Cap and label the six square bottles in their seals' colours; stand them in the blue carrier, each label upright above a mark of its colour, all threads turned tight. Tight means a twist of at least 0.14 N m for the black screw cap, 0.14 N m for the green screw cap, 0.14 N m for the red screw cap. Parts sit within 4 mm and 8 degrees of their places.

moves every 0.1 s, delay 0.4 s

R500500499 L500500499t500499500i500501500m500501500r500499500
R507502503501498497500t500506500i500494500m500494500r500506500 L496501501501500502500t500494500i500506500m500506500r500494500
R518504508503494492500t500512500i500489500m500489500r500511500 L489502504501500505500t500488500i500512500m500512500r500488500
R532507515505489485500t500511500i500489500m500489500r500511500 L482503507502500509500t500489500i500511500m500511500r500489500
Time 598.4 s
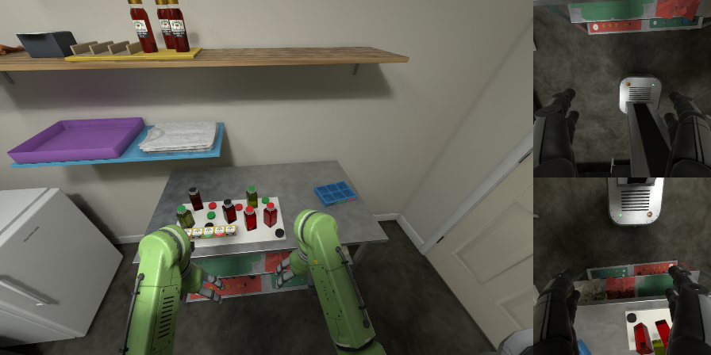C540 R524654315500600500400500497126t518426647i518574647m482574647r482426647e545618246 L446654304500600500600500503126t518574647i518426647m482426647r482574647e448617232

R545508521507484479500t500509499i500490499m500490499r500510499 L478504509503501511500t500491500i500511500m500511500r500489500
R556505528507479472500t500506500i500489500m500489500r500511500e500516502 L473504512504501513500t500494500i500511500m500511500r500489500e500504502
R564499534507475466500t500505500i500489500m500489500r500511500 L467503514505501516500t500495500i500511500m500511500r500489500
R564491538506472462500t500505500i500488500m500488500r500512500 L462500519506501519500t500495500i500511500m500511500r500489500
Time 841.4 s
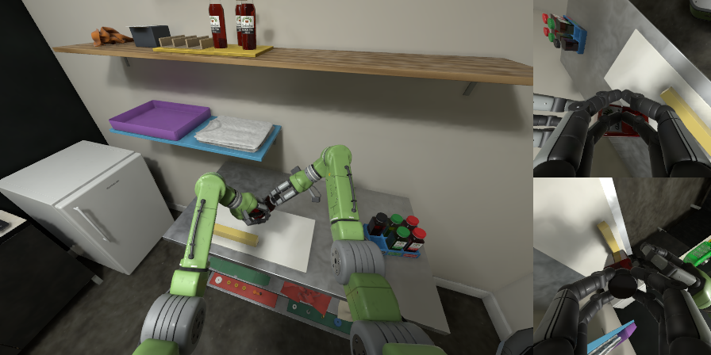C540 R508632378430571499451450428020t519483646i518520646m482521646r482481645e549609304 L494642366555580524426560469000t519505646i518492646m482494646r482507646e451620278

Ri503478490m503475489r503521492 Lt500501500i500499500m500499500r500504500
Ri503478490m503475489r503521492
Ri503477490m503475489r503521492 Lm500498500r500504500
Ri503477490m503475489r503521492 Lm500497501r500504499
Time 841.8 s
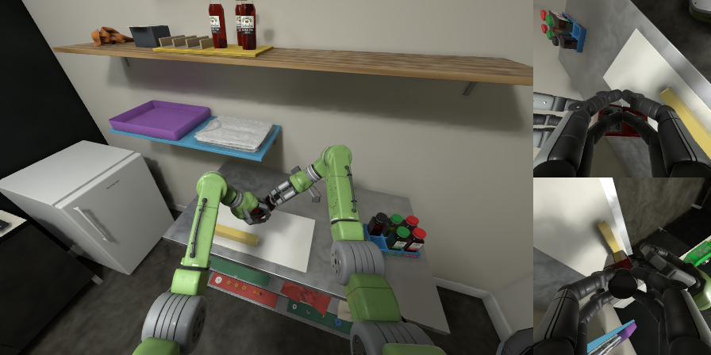C540 R508632378430571499451451428020t519484645i518520646m482521647r482481645e549609304 L494642366554581524426559468000t519506646i518492646m482494645r482507646e452619279

Ri503477490m503475489r503521492 Lm500496502r500504499
Ri503477490m503475489r503521492 Lt500499500i500501500m500495503r500504499
Ri503477490m503475489r503521492 Lr500504499
Ri503477490m503475489r503521493
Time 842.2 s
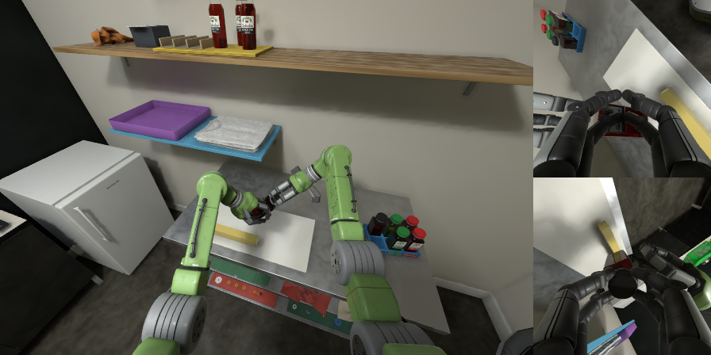C540 R508632378430571499451451428020t519484645i518520646m482521647r482481645e549610304 L494643366554581524426559468000t519507646i518491646m482495644r482511646e452619278

Ri503477490m503475489r503521493 L499500499
Ri503477490m503475489r503521493
Ri503478490m503475489r503521492
Ri503478490m503475489r503521492 Lm500496502r500509502
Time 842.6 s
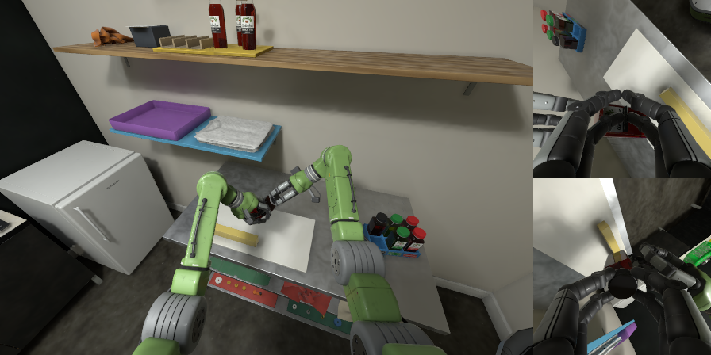C540 R508632378430571499451451428020t519484645i518520646m482521646r482481645e549610304 L494642366554581524426559468000t519506646i518492646m482496644r482515645e452619279

Ri503478490m503475489r503521492 Lm500495503r500510503
Ri503478490m503475489r503521492 Lm500493503r500510502
Ri503478490m503475489r503521492 Lm500490504r500509502
Ri503478490m503475489r503521493 Lr500507501
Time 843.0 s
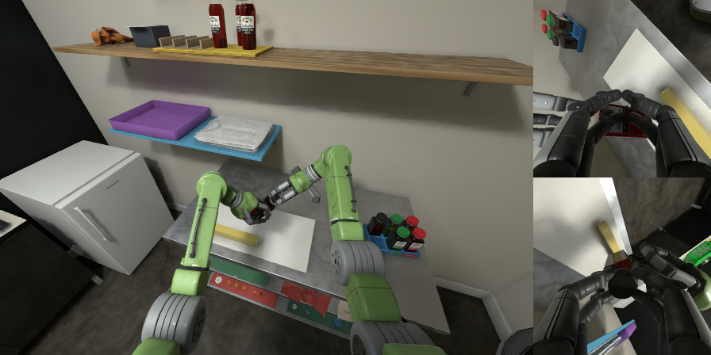C540 R508632378430571499451450428020t519483646i518519646m482521646r482481646e549610304 L494642366554581524426559468000t519506646i518492646m482496645r482516645e452619278

Ri503478490m503475489r503521493 Lm500491503r500506500
Ri503478490m503475489r503521493 Lr500505499
Ri503478490m503474489r503521493 L500499497t500509500i500493500m500489501r500487498
Ri503478490m503474489r503521492 L498497491t500515500i500487500m500481501r500491499
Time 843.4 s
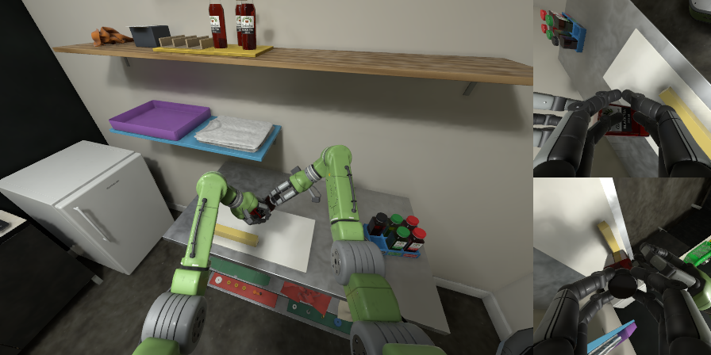C540 R508632378430571499451451428020t519483645i518519646m482521647r482481646e549610304 L494642366554581524426559468000t519506646i518492646m482495645r482526648e452619279

Ri503478490m503475489r503521492 L495494486501501500500t500518500i500483500m500473500r500499499
Ri503478491m503475489r503521492 L493490484501502500500t500518501i500481501m500468500r500510500
R500498498502497501500i503478491m503475489r503522492 L491489488506510501500t500517500i500481500m500477499r500516500
R500498499507492501500i503478491m503475489r503522492 L492491498516525504500t500516500i500483500m500487500r500516500
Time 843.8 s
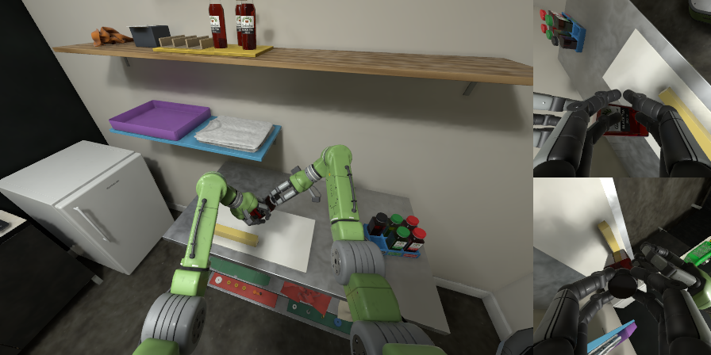C540 R508632378430571499451451428020t519483646i518519646m482521646r482481646e549609304 L494642365554581524426559467007t519511646i518489646m482492645r482524647e452619278

R500498499512487501500i503478491m503475489r503522491 L493494507524536505500m500497501
R500499500515485501500i503478491m503475489r503522491 L494495513528539506500
R500499500516483501500i503478491m503475489r503522491 L494496514529539506500
R500498499516483501500i503478491m503475489r503522491 L494495513530539506500
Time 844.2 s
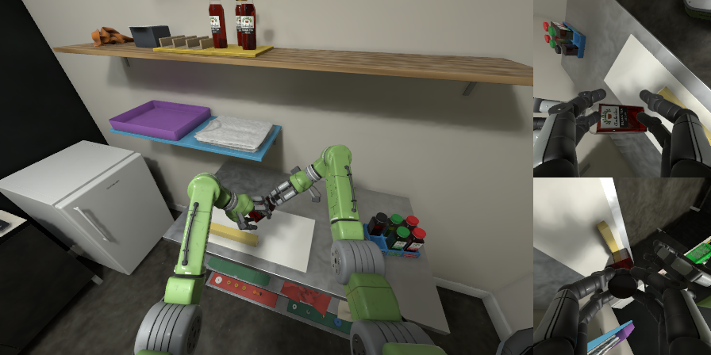C540 R508632378429571498454452426020t519483646i518519646m482521646r482481646e549609305 L491639361555580524423560479052t519534647i518467647m482459645r482533647e450620275

R500497498516484501500t499515494i503478491m503475489r503522491 L494495512531539505500
R500498498515485501500i503478491m503474489r503522491 L494495512532538505500
R500499498511488501500i503478491m503475489r503522491 L496497513533536505500
Ri503478491m503475489r503522491 L499499514533535504500
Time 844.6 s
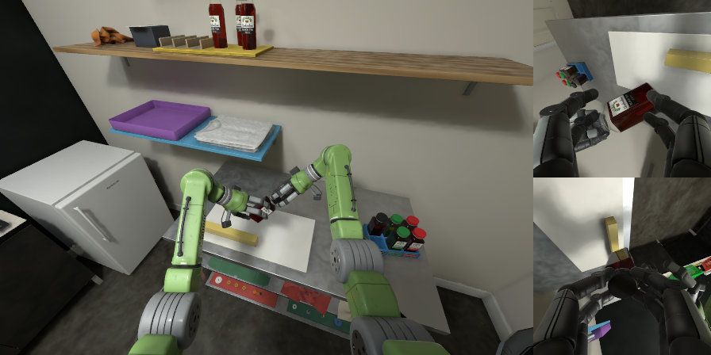C540 R508632378429571497473469409020t519483646i518519646m482521646r482481646e549610305 L488637366562576522425548546067t519542647i518459647m482458646r482541647e449621280

Ri503478491m503475489r503522491 L505505513528530503500
Ri503478491m503475489r503522491 L513512510518518502500
R500498498i503478491m503475489r503522491 L518516506508507501500
Ri503478491m503475489r503522491 L518516503
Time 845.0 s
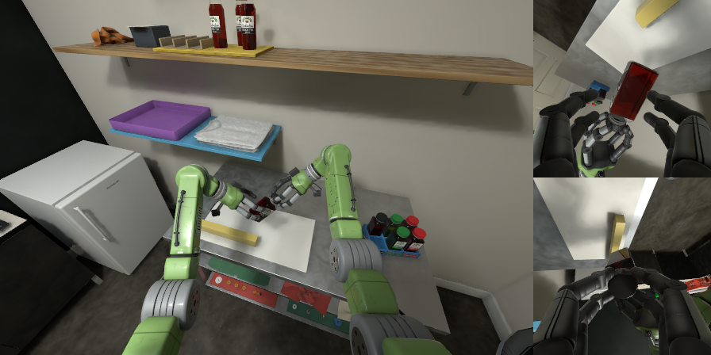C540 R508632378430571496492487401020t519483646i518519646m482521646r482481646e549611306 L487636372568570520462510592067t519542647i518459647m482458647r482542647e446621287

Ri503478491m503475489r503522491 L513512501
Ri503478491m503475489r503522491 L506506500
Ri503478491m503475489r503522491
Ri503478491m503475489r503522491
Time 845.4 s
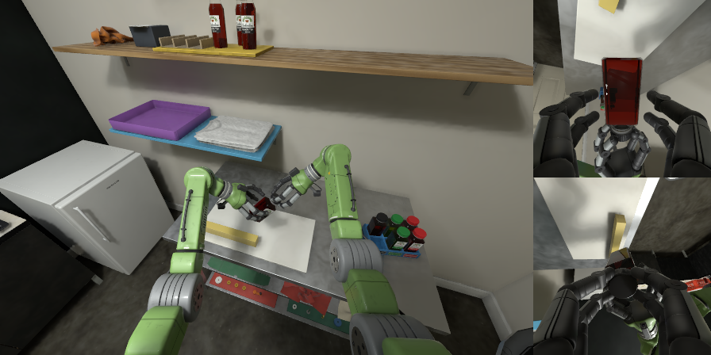C540 R508632378430571496492487401020t519483646i518519646m482521646r482481646e549611306 L492641376571568518485489598067t519542647i518459647m482458647r482542647e447623291

Ri503479491m503474489r503522491 L500499498
Ri503479491m503474489r503522491
Ri503479491m503474489r503522491
R500498498i503479491m503475489r503522491
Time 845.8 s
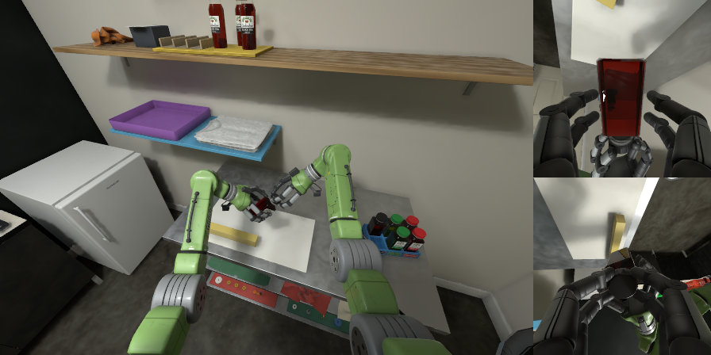C540 R508632378429571496492487401020t519483646i518519646m482521646r482481646e549611306 L495643377571568519485489598067t519542647i518459647m482458647r482542647e448624291

R499498498i503479491m503475489r503522491
Ri503479491m503475489r503522491
Ri503479491m503475489r503522491
Ri503479491m503474489r503522491
Rt498517493i503476490m503471487r503526489 Lt500498500i500502500m500502500r500498500
Rt498520491i503472487m503468484r503529486 Lt500495500i500505500m500505500r500495500
